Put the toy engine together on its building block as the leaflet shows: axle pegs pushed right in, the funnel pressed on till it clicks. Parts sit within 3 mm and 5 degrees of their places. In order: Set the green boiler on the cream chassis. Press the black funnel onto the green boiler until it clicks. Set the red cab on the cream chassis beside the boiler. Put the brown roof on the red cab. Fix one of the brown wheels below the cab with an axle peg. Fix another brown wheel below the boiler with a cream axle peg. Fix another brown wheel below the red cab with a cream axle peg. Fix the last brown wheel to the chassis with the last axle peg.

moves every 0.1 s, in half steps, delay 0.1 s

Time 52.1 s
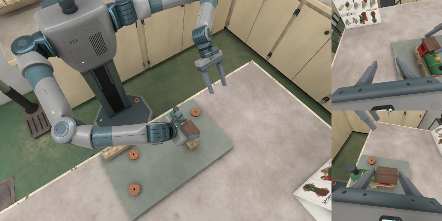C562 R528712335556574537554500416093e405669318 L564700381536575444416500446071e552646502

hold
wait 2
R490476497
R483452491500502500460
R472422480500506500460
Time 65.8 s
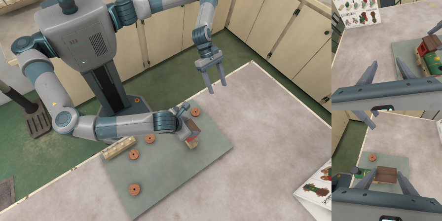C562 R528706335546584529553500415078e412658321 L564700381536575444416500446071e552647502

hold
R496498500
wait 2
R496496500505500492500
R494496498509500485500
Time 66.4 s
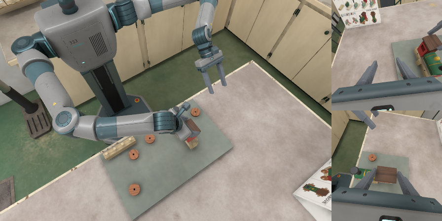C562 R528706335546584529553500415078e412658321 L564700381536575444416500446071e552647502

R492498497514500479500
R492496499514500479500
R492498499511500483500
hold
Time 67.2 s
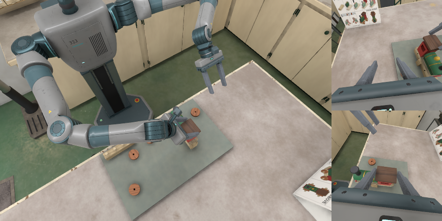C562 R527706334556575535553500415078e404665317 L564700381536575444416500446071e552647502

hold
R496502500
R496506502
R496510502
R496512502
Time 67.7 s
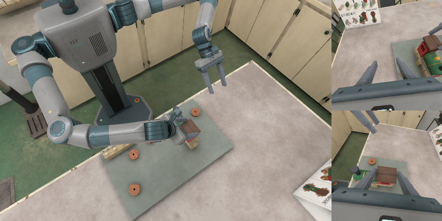C562 R527707334556575535553500415078e404665317 L564700380536575444416500446071e552647502

R496514500
R496512500
R496508500
hold
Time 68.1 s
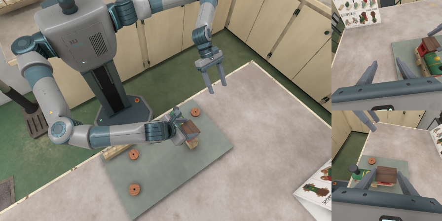C562 R527709334556575535553500415078e404667317 L564700381536575444416500446071e552647502

hold
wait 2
R498504502500500500522
hold
hold
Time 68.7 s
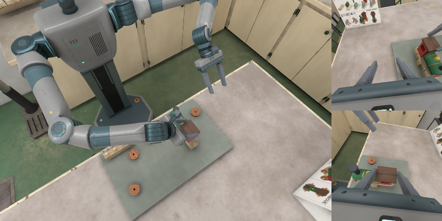C562 R527709334557574536553500415086e404667317 L564700381536575444416500446071e552647502

hold
hold
hold
hold
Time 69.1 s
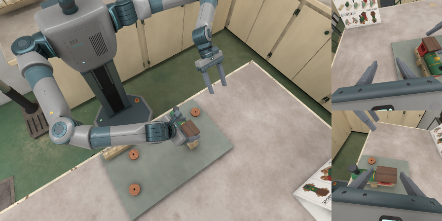C562 R527710334556575536553500415100e404668317 L564700380536575444416500446071e552647502

hold
R490474495
R479448490
R466414475500508500500
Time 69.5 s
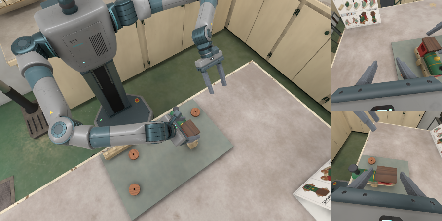C562 R527708334556575536553500415100e404667317 L564700380536575444416500446071e552647502

R453396460500518500500
R437394439500530500500
R422406424500538498460
R403432419500542498460
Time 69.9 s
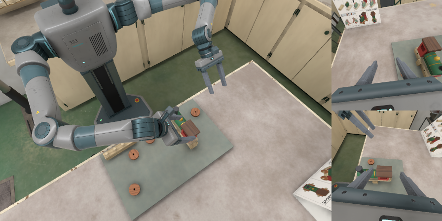C562 R519693327560575529544500410100e396659312 L564700381536575444416500446071e552647502

R388458422502544498460
R371486444502540500463
R361508465502536500500e355492465 Le502498496
R357524489500530500500
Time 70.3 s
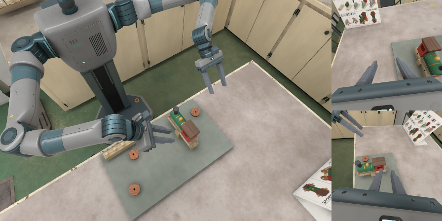C562 R501686315566574513520500402030e376653304 L564700380536575444416500446071e552647502

R356536503500526500500
R359546513502524500500
R361554517502522500500
R365562519502522500500
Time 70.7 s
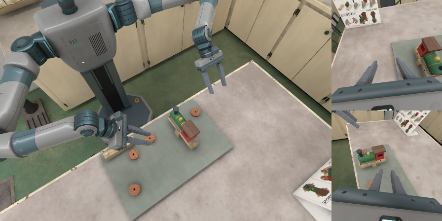C562 R478692315568573503504500400030e351653301 L564700381536575444416500446071e552647503

R367566520500522500500
R371572520502522500500e385540517
R373578520502522500500e387538523
R379586515502522500500e392546528
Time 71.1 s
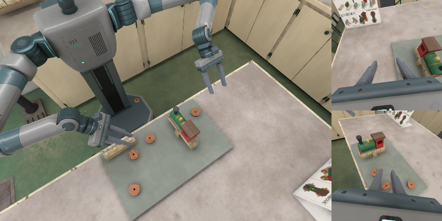C562 R457703318568573494491500400030e331660302 L564700381536575444416500446071e552647503

R385594511500522502500e400552532
R402598502500524500500e412556533
R419598496500524500500
R445590494500520500500
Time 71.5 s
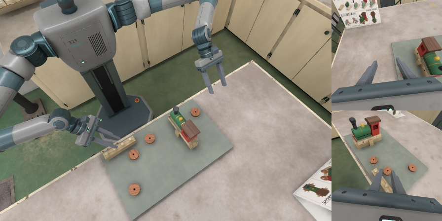C562 R439719320567573485478500402030e313668307 L564700381536575444416500446071e552646502

R467574495
R486546495500506500500
hold
R496506500500502500500
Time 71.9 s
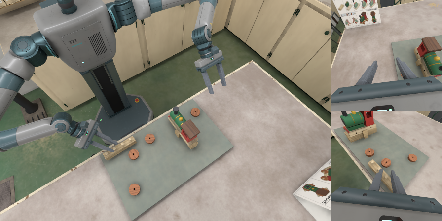C562 R434730319566573480471500404030e307675311 L564700380536575444416500446071e552646502

hold
hold
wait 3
R500498500
hold
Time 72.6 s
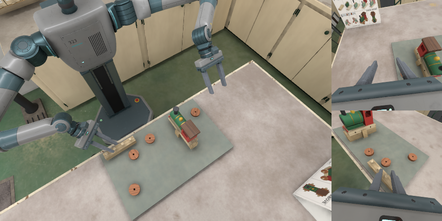C562 R433731319565573480470500405030e307676311 L564700380536575444416500446071e552646502

hold
hold
R500504502
R500508502
R500512502
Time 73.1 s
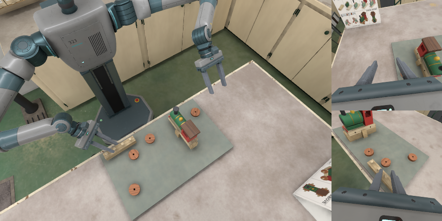C562 R434731319565573480470500405030e307676311 L564700380536575444416500446071e552646502

R500514502
R498518502
R498524502
R498518502
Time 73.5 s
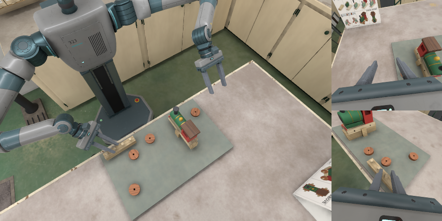C562 R434734319565573480470500405030e308678312 L564700380536575444416500446071e552646502

hold
hold
hold
hold
R498500500500500500470
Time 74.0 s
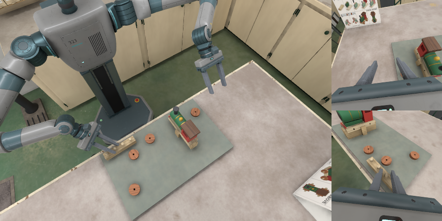C562 R434736319565573480470500405030e307679312 L564700380536575444416500446071e552646502

hold
hold
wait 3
R498476502
R498452502e507470491
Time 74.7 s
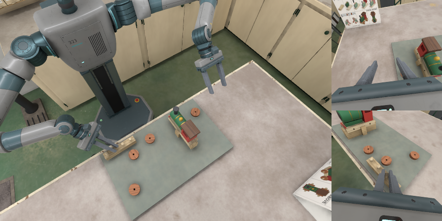C562 R434736319565573480470500404014e307679312 L564700380536575444416500446071e552646502

R498426502e503454488
R502414500500502500500
R525408486500508500500
R554410472500514500500
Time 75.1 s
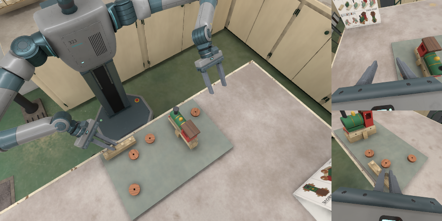C562 R434727319565573480470500405014e308674310 L564700380536575444416500446071e552646502

R587426461500518500500
R607446458498518500500e630482464
R621468462498518500500e642492469
R626482468498520500500e651502478
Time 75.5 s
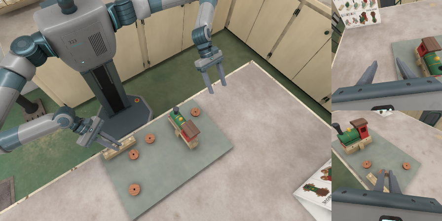C562 R446714313563573475462501407014e322669305 L564700380536575444416500446071e552646502

R627498480498522500500e656514488
R622510497498524498500e654520498
R605526530498528498500e655532510
R581538562498530498500e648542521
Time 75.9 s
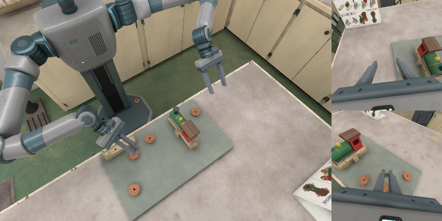C562 R467713308559574467452500412014e347670302 L564700380536575444416500446071e552646502

R545548593500530498500e629554528
R518552609500528498500e613556533
R498554606500524498500e593562537
R491556593498522500500e581562538
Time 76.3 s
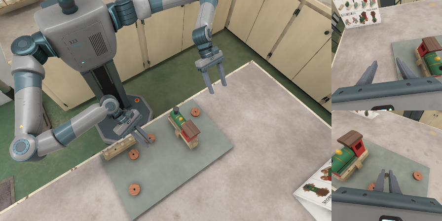C562 R478720320553573458438500422014e369677305 L564700381536575444416500446071e552646502

R491556565500516500500e557556534
R493550539500512500500e534544525
R495534516
R494518506
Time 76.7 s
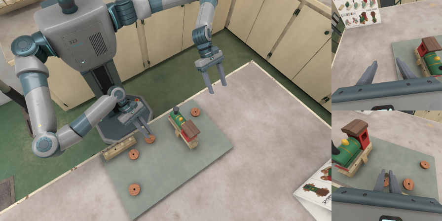C562 R477730333549573452430500429014e380686310 L564700381536575444416500446071e552646502

hold
hold
hold
hold
hold
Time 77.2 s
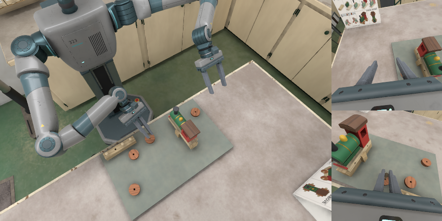C562 R477732334548573451429500429014e380688311 L564700381536575444416500446071e552646502

R496502500
R496506502498500498500
R496508502
R496510502
R498512500
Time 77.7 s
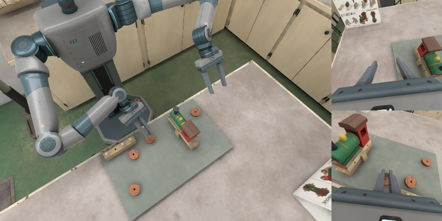C562 R477733334548572451429500429014e380689311 L564700381536575444416500446071e552646502

R498514500
R498510500
hold
hold
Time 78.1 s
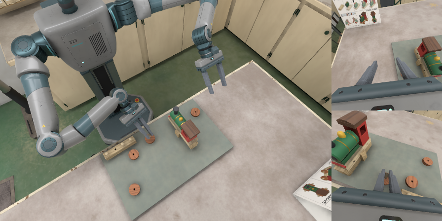C562 R477735334549572451429500429014e380690312 L564700381536575444416500446071e552646502

hold
R496508500
R496518500502500500500
R496516494516500495500
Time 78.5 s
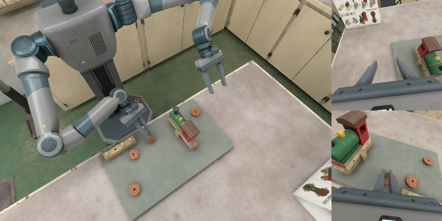C562 R477736334549572451429500429014e379691312 L564700381536575444416500446071e552646502

R493508489531500492500
R491500483543500489500
R490498479547500488500
R490498477549500488500e418496482
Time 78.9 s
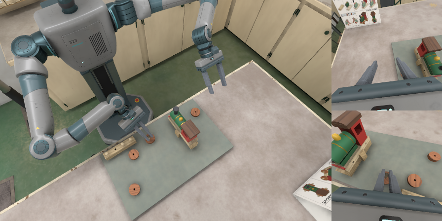C562 R476738332552577463430515431014e372692310 L564700381536575444416500446071e552646502

R492498477549500488500e421496484
R492500479549500488500e423500488
R492502479549500488500e429504493
R490504477549500488500
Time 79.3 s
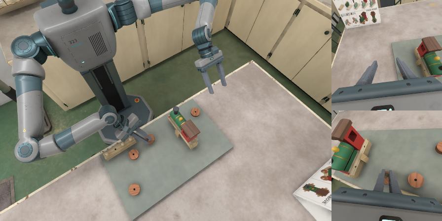C562 R475737329558580486432538438014e359692308 L564700381536575444416500446071e552646502

R490504477549502488500
R490506477547502488500
R490508479547502488500
R492510479547500488500
